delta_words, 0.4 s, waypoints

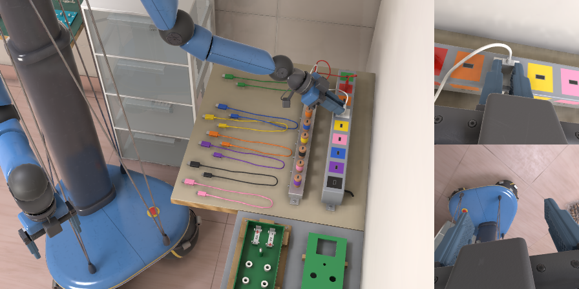R -406 1166 674, 0 100 0, -79 0 -62, 94. L 320 1303 1184, 80 57 -18, -22 0 -98, 15. Base. Camera 1387, -3 78 63, 100 3 0

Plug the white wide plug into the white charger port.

R right 0 L left 1 up 1 tipaway 0 open 15 B500500500
